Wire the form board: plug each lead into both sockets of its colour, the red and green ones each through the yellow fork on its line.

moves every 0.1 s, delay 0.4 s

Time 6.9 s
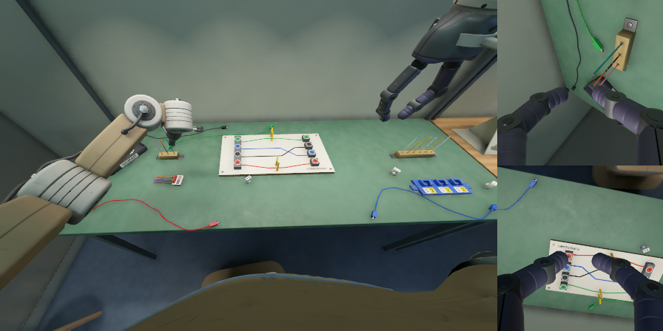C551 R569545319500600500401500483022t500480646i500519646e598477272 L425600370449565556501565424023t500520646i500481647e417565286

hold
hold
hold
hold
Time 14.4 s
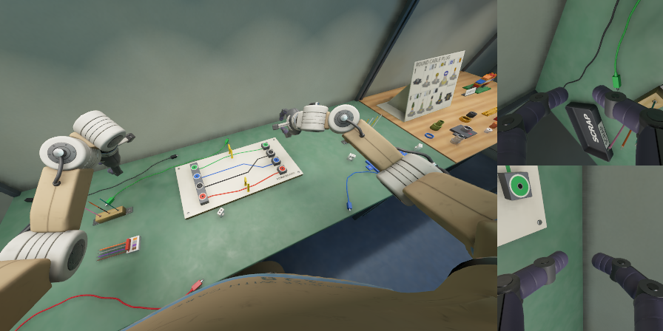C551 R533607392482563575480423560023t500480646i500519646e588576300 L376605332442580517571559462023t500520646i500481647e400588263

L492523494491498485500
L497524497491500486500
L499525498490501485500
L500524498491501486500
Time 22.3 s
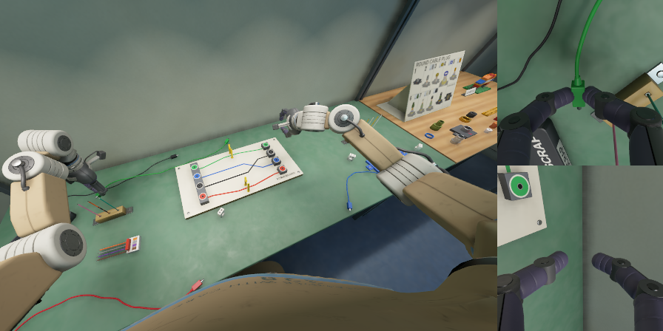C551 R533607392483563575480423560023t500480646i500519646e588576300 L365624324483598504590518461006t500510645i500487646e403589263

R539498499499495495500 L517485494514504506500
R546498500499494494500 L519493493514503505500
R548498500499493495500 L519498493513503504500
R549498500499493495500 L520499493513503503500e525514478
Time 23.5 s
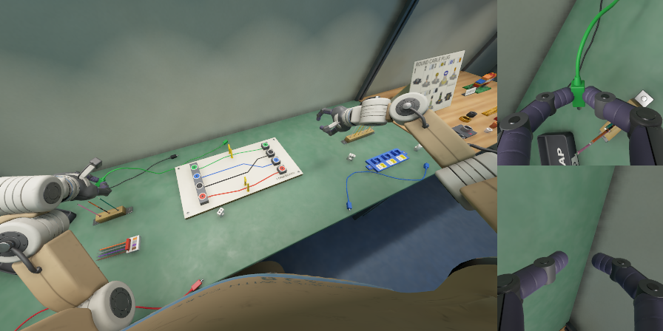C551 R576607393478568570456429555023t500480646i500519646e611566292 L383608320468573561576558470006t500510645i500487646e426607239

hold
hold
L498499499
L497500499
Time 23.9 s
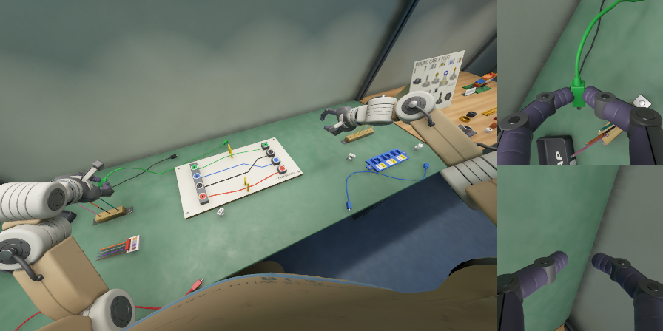C551 R578607393479568570455430555023t500480646i500519646e611565292 L383608320469572562576558471006t500510645i500487646e427607238

hold
hold
hold
L500499500500501500500 B500500501
L501499501 B500500502
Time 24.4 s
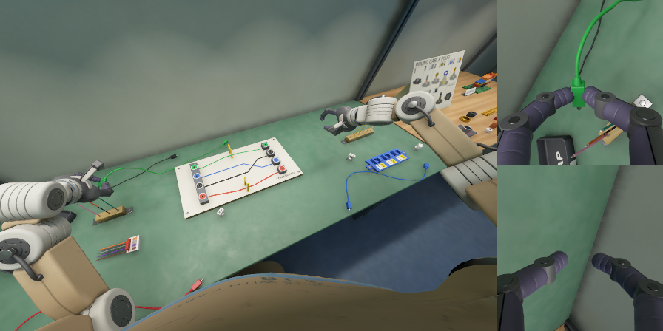C551 R578607393479568570455430555023t500480646i500519646e611565292 L383608320469572562576558471006t500510645i500487646e427607239

L503499502 B500501504
L504499504500501500500 B500501507
L505499506500502500500 B500501509
L507498507501503500500 B499501510
L508499508501503500500 B499501511
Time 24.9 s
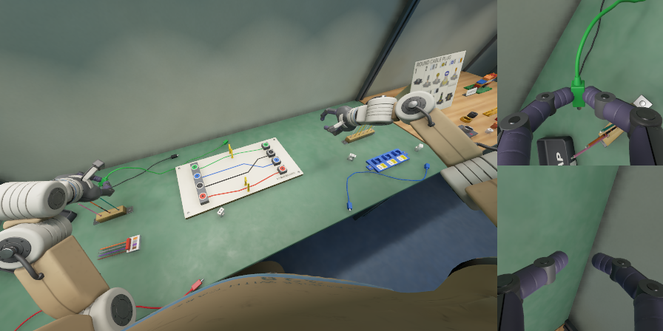C551 R578607393479568570455430555023t500480646i500519646e611565292 L384608321469572562575559470006t500510645i500487646e426607239

L510499509500503500500t500477487i500536478 B500501513
L511499511500503499500 B500502515
L512499513500503499500 B499502517
L514499513500504500500 B499502518
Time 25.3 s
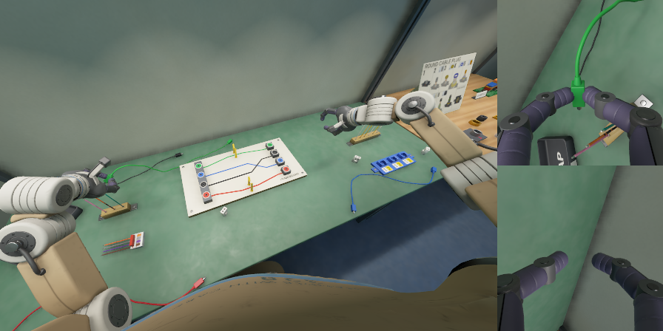C551 R578607393479568570455430555023t500480646i500519646e612565292 L387608324471572563574559468006t500510645i500487646e425606239

L515498513501504500500 B500502519
L516498514501504500500 B500502520
L517499515500505499500 B499502521
L518500515500505499500 B499503522
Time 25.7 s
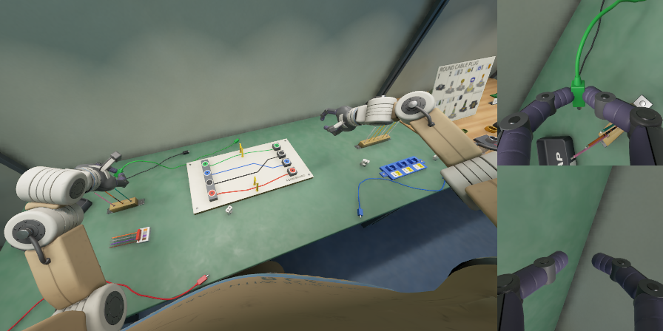C551 R578607393479568570455430555023t500480646i500519646e611565292 L393608330474572564573558464006t500510645i500487646e421605241

L519498515501505500500 B499503522
L519499515500505500500 B499503523
L520499515500505500500 B499503524
L520499514500505499500 B499502523
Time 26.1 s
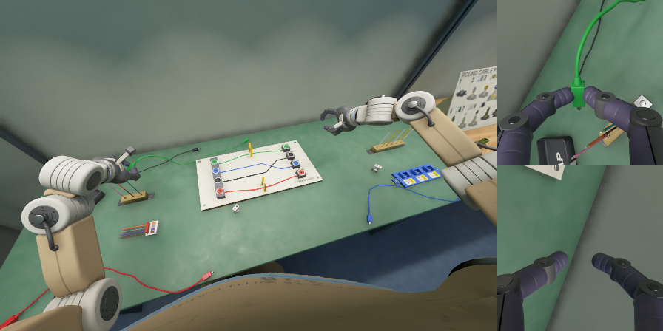C551 R578607393479568570455430555023t500480646i500519646e612565291 L400608337478572566571558460006t500510645i500487646e419604245

L521498514500505499500 B499502523
L523498514501505500500 B499503524
L521499513501505500500 B500503523
L520499512500505499500 B500503523
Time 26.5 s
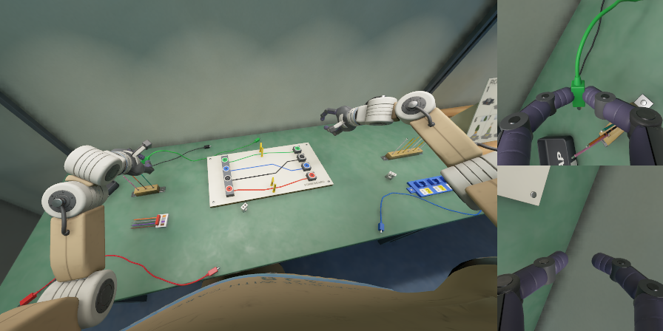C551 R578607393479568570455430555023t500480646i500519646e612565291 L409608344482572567567559455006t500510645i500487646e416602249

L520499512500505499500 B499502523
L520498511500504500500 B499502522
L520498510500504500500 B499502521
L519499509500505500500 B499503520
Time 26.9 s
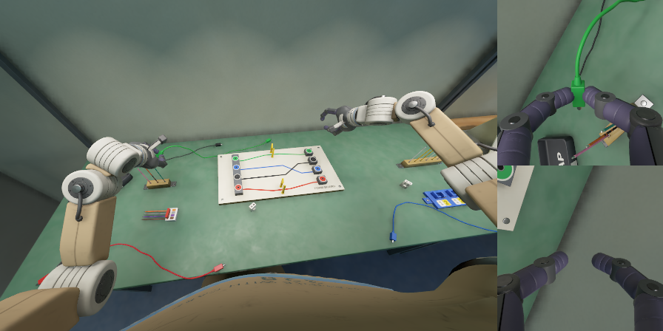C551 R578607393479568570455430555023t500480646i500519646e612565291 L419608350488572569564559450006t500510645i500487646e415600254

L518499508501504499500 B499502519
L517499508501504499500 B500502518
L516498507500504500500 B500502517
L514499506500503500500 B499502515
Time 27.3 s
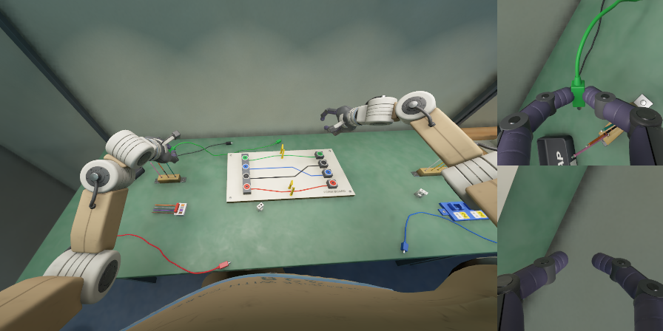C551 R578607393479568570455430555023t500480646i500519646e611565292 L429608356493572569560558445006t500510645i500487646e416596259

L513498505500503500500e499493510 B499501514
L511498503e500493509 B500501512
L510498503500502500500 B500501510
L507499503500502499500 B500501508
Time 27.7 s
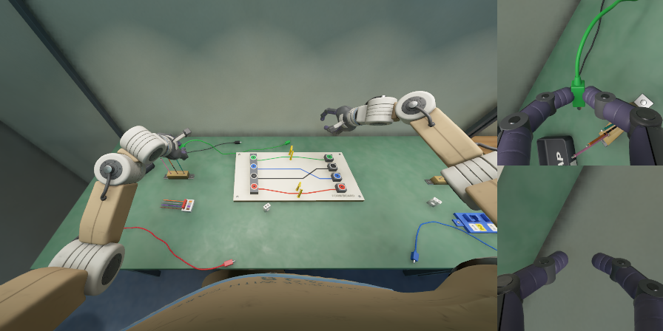C551 R578607393479568570455430555023t500480646i500519646e612565291 L436608359496572569558558443006t500510645i500487646e417595262

L506498501 B500501507
L504498500501501500500 B500501505
L502499500
hold
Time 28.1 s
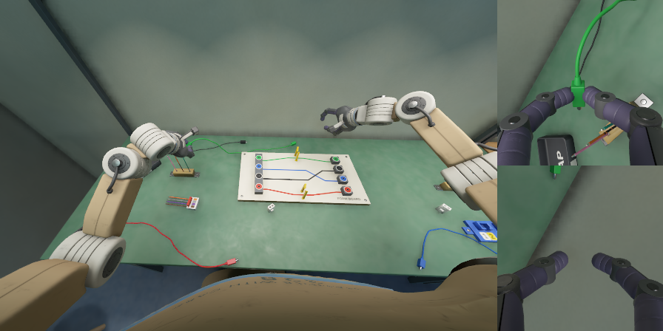C551 R578607393479568570455430555023t500480646i500519646e611565292 L442608362499572569556558441006t500510645i500487646e418592265

hold
hold
hold
L500499497502498499500
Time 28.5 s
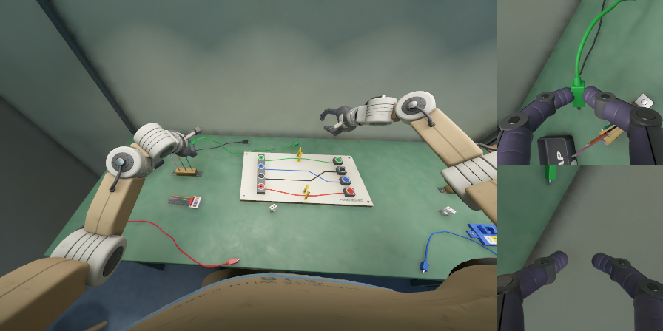C551 R578607393479568570455430555023t500480646i500519646e611565292 L443608362499571570555559441006t500510645i500487646e418592265

L501499496505496498500
L501499494508495497500
L502499493510494496500
L503500493511493496500
L503500493510493496500
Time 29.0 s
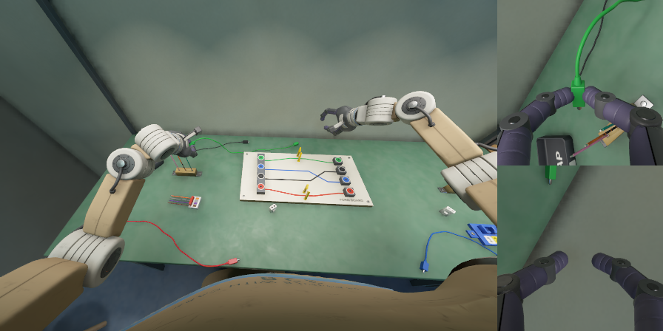C551 R578607393479568570455430555023t500480646i500519646e611565292 L443608362498569572558560444006t500510645i500487646e415592264

L502500494508495496500
L501501495506497497500
hold
hold
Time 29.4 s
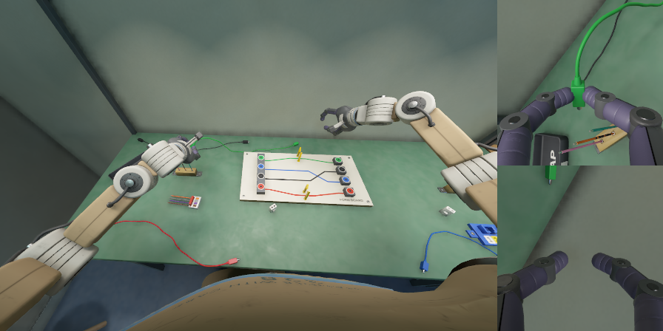C551 R578607393479568570455430555023t500480646i500519646e611566292 L444608360494559581565564458006t500510645i500487646e405590263

L500499498500500500500
hold
hold
hold
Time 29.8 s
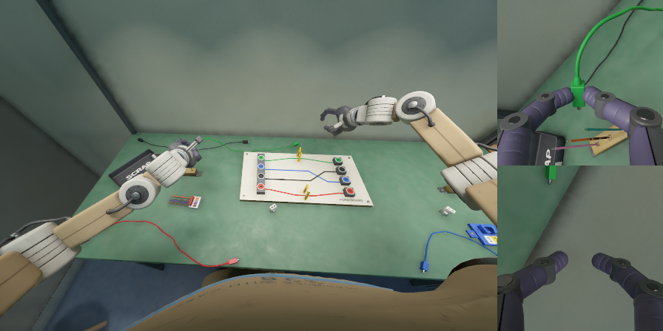C551 R578607393479568570455430555023t500480646i500519646e611566292 L445608359493553584569564465006t500510645i500487646e398585265

L501499499 B500500501
L503499500 B500500503
L506498501500501500500 B500501506
L508498502500502500500 B500501508
L509499502500502500500 B500501510
L512499502500502500500 B500501512
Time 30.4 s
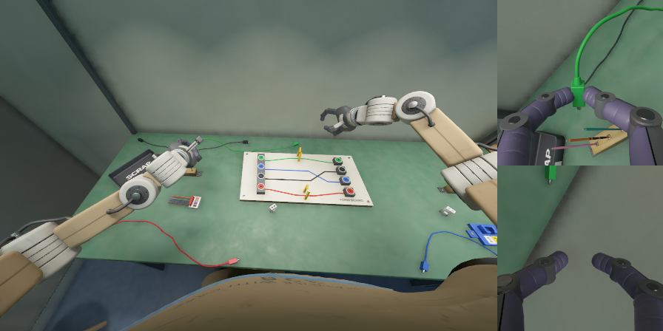C551 R578607393479568570455430555023t500480646i500519646e611566292 L445608359493554584569564465006t500510645i500487646e399585265

L515498503500503500500 B501502514
L516498504501503500500 B501502516
L517499505501504499500 B500502517
L519499504500504499500 B500502519
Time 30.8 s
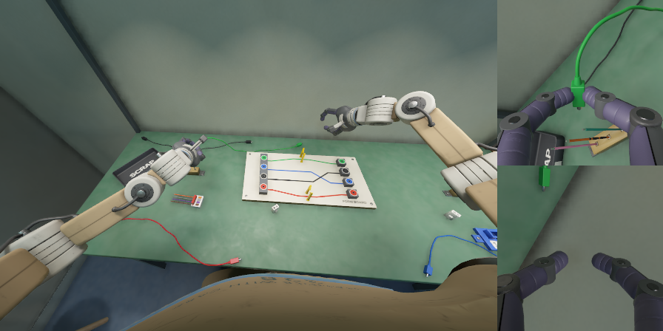C551 R578607393479568570455430555023t500480646i500519646e611565293 L450608360495554584568564463006t500510645i500487646e402585267

L521498503500504500500 B501502520
L522498504500505500500 B501502521
L523499504500505500500e515497508 B500503522
L523499503500505500500 B500503523
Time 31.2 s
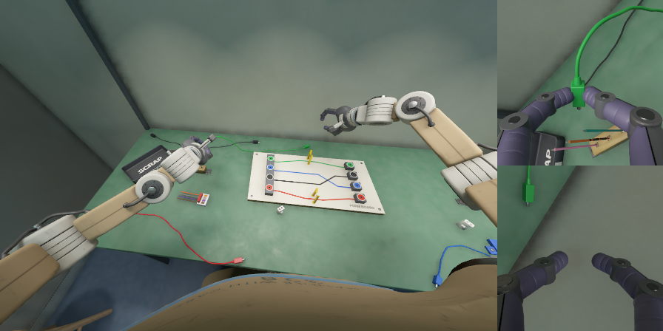C551 R578607393479568570455430555023t500480646i500519646e611565293 L457608363499553585566564460006t500510645i500487646e407586268

L524498503500505500500 B500503523
L525498503500505500500 B501503524
L525498502500505499500 B501502524
L523499502500504499500 B500502523
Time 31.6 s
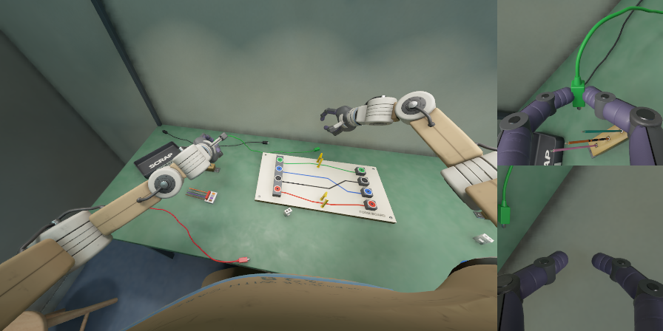C551 R578607393479568570455430555023t500480646i500519646e610565293 L468608365505554584563564456006t500510645i500487646e413585271

L524499501501504500500 B500503522
L523498500501505500500 B501503522
L520498500500505500500 B501502521
L520498500500504500500 B500502520
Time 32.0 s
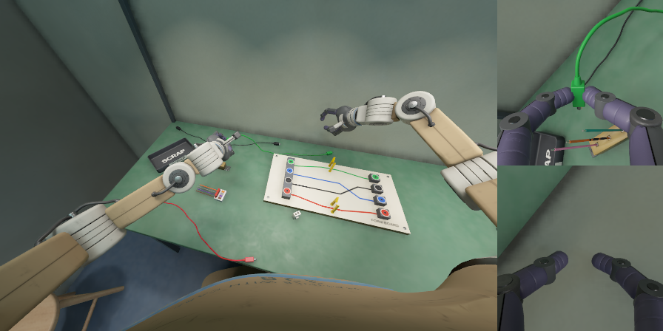C551 R578607393479568570455430555023t500480646i500519646e611565293 L479608367511554583560563451006t500510645i500487646e421584274

L519498500500503500500e514494505 B500502518
L518498499500503500500e513494505 B500502517
L515498498500503500500e512495503 B500502515
L513498498500503499500 B500502513
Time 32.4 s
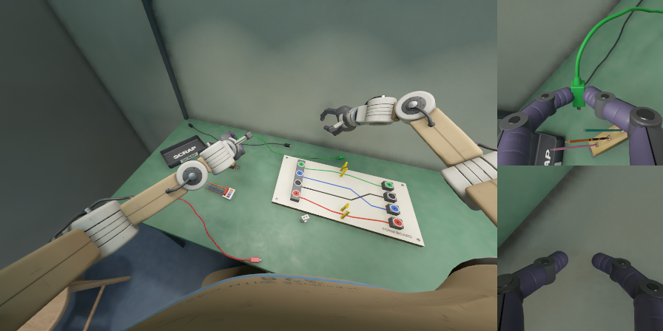C551 R578607393479568570455430555023t500480646i500519646e611565293 L489609367516554583556564447006t500510645i500487646e427583275

L511498499500503499500 B501501511
L509499499500502500500t500478488i500536477 B501501509
L507498499 B500501507
L504498498500501500500 B500500505
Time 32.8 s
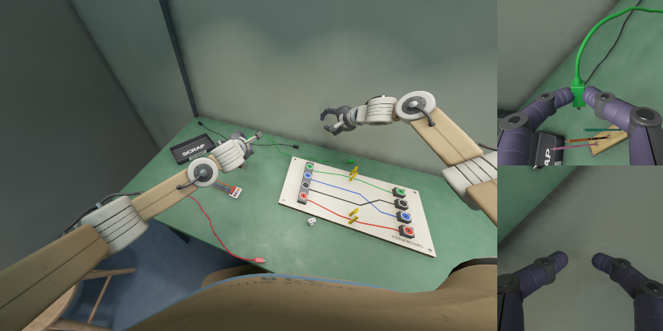C551 R578607393479568570455430555023t500480646i500519646e611565292 L497608368520554582554564445006t500510645i500487646e432581277

L501498498
hold
hold
hold
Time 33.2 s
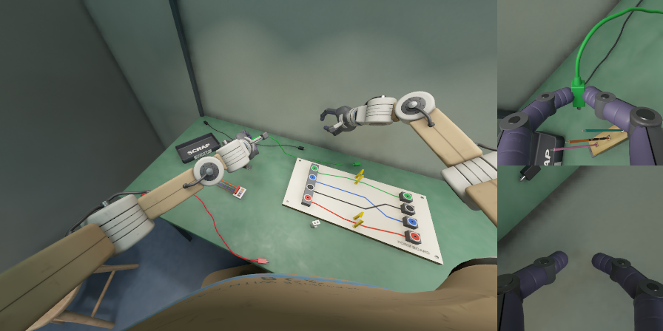C551 R578607393479568570455430555023t500480646i500519646e611566292 L501608368522554581552564443006t500510645i500487646e434580277

R507501493497502499500
R515504487494503497500
R524507482491505496500
R531510478489506495500
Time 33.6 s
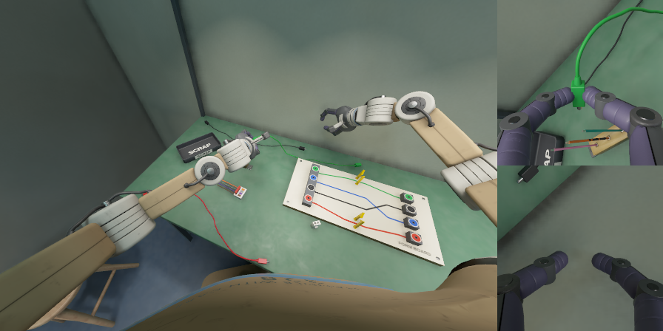C551 R578607393479568570455430555023t500480646i500519646e611566292 L502608368523554581552564443006t500510645i500487646e435580277

R535512475487507494500
R536512474486508493500
R536512474486508493500
R537513474486508493500
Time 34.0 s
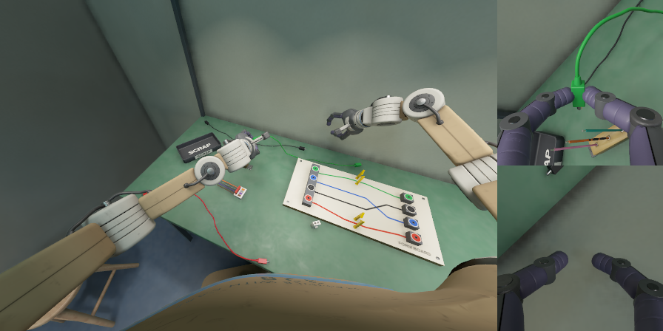C551 R588611386488577562455440566023t500480646i500519646e614563291 L502608368523554581552564443006t500510645i500487646e435580277

R535513475486507493500
R533514476486507492500
R527516480487506491500
R520519484487504489500
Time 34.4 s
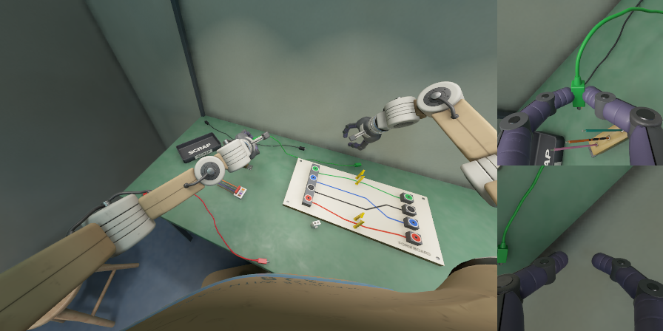C551 R605618374502589545459460582023t500480646i500519646e616559291 L501608368523554581552564443006t500510645i500487646e434580277

R510520491488502488500
R501518497490501488500
R497513499493500490500
R498508499495500493500
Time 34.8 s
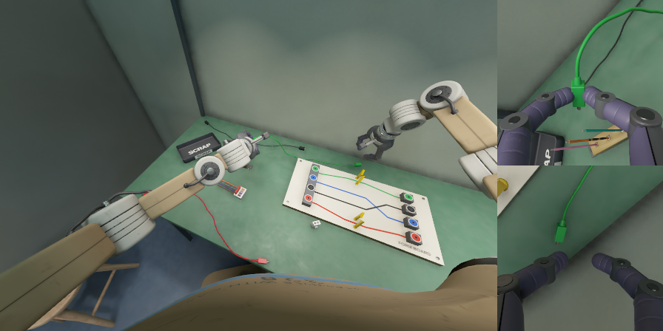C551 R617625366515595528463479590023t500480646i500519646e614558293 L501608368523554581552564443006t500510645i500487646e434580277

R499503499 L500498498
R499500498499500499500
hold
R498497498
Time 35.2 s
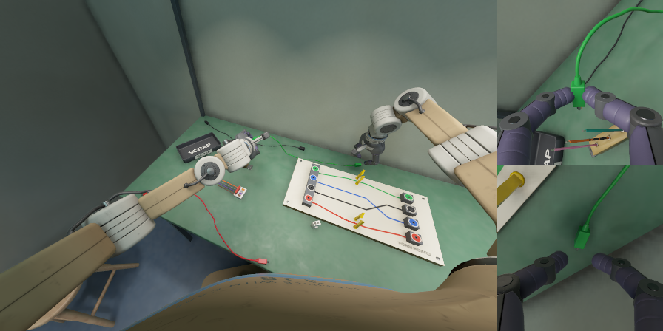C551 R619633365531594514462499592023t500480646i500519646e603558302 L501609368523554581552564443006t500510645i500487646e435580277

hold
R499498498
R499500499501503500500
R498502499501507499500
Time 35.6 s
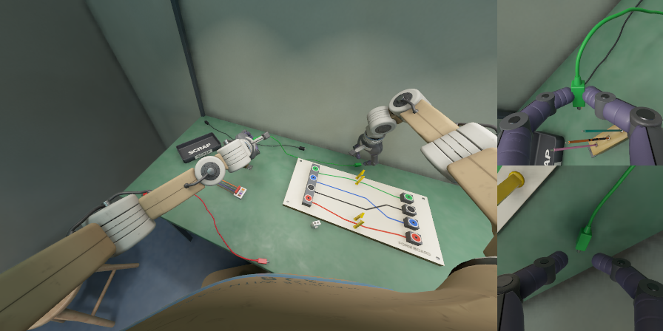C551 R619634365531594513462500592023t500480646i500519646e601558303 L502608368523554581552564443006t500510645i500487646e435580277

R497505499500511499500
R497507500500513500500
R498508500501512500500
R499508500501510500500
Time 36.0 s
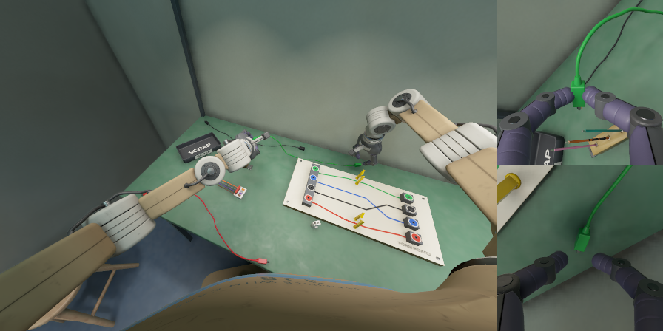C551 R619634365532594512467500594023t500480646i500519646e600558304 L502608368523554581552564443006t500510645i500487646e434580277

R500510498500506500500
R500510497e492505501
R500506497
R500500497501500499500
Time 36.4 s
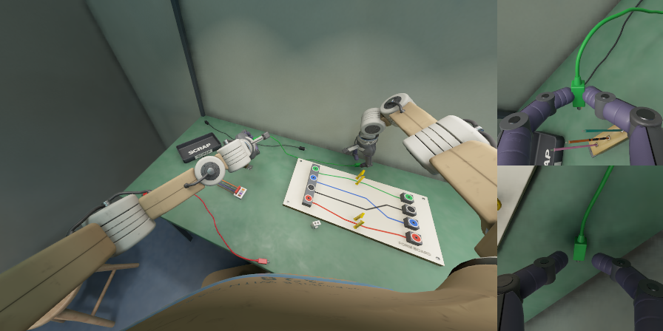C551 R619639366534594506484500599023t500480646i500519646e591556308 L502609368523554581552564443006t500510645i500487646e435580277

hold
hold
R500497496
R501496495
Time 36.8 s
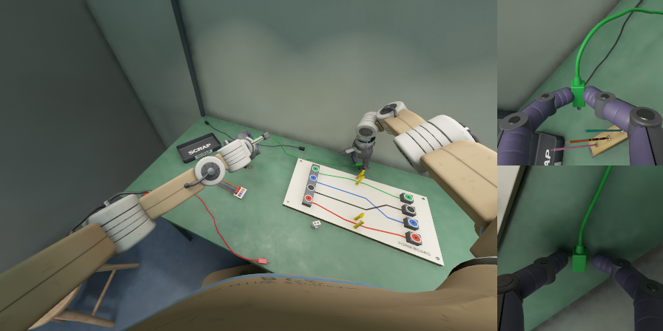C551 R620642366534594505486500599022t500480646i500519646e589558309 L502609368523554581552564443006t500510645i500487646e435580277

Re504502498
hold
hold
hold
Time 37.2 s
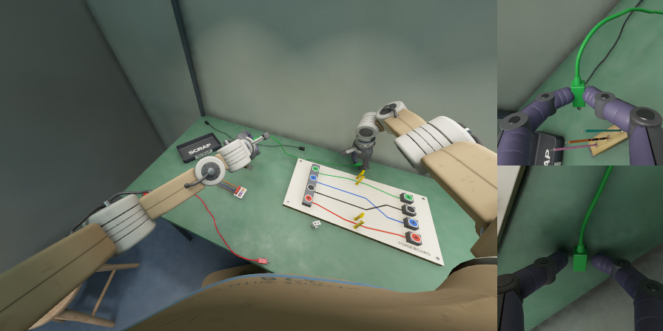C551 R620642366534594505486500599023t500480646i500519646e590558308 L502609368523554581552564443006t500510645i500487646e435580277

hold
hold
R498496496
R498495495
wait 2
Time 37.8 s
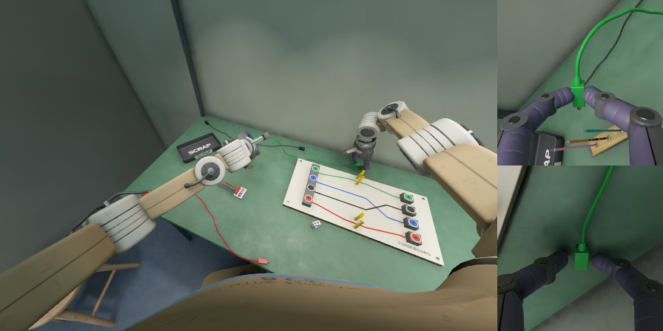C551 R620642366534594505486500599023t500480646i500519646e591559308 L502609368523554581552564443006t500510645i500487646e435580277

hold
Rt500505500i500496500
hold
Ri500495500
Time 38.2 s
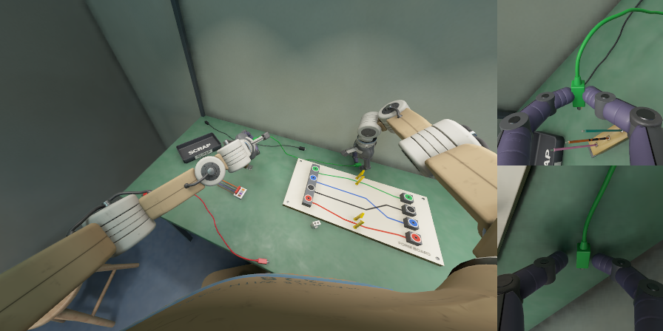C551 R620641365534594505486500599023t500480646i500519646e592559307 L502609368523554581552564443006t500510645i500487646e435580277

Rt500505500i500495500
Ri500495500
Rt500505500i500495500
Rt500504498i500493497
Rt500513493i500479489
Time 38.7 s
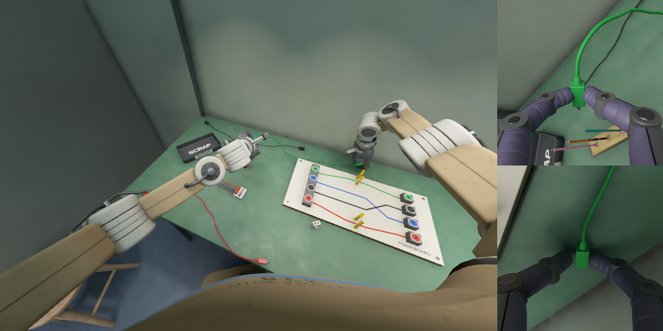C551 R620641365534594505486500599014t500485646i500515646e592559307 L502609368523554581552564443006t500510645i500487646e435580277

Rt500522488i500467480
Rt500524487i500466479
hold
hold
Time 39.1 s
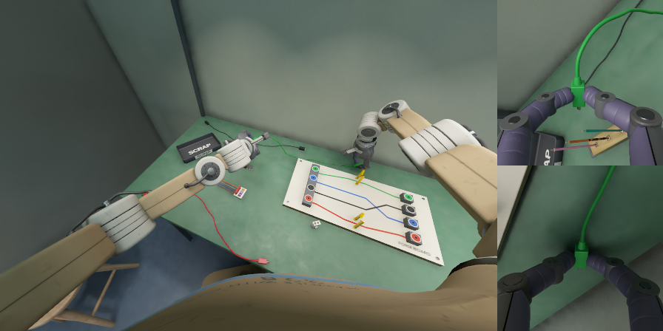C551 R620641365534594505486500599009t500487646i500513647e592559307 L502609368523554581552564443006t500510645i500487646e435580277

R499492498503501502500 L499497499
R499485497506503505500 L499496499
R500479495508506508500 L499495498
R501474495511507510500 L499494498
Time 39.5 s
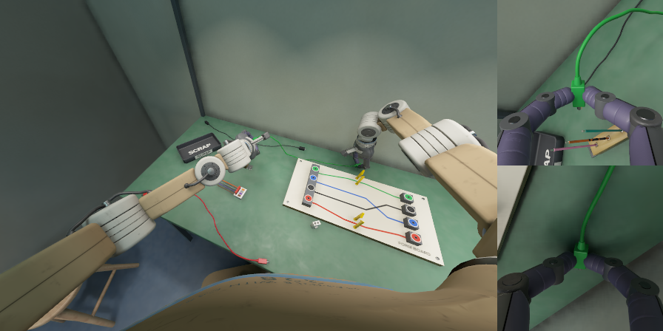C551 R620641365534594505486500599006t500489645i500511645e592559307 L502609368523554581552564443006t500510645i500487646e435580277

R501471495512508511500 L499494498
R500469495512508511500 L498493499
R496468498513508512500 L493493499
R492470501513507513500e522494483 L487494500500499499500
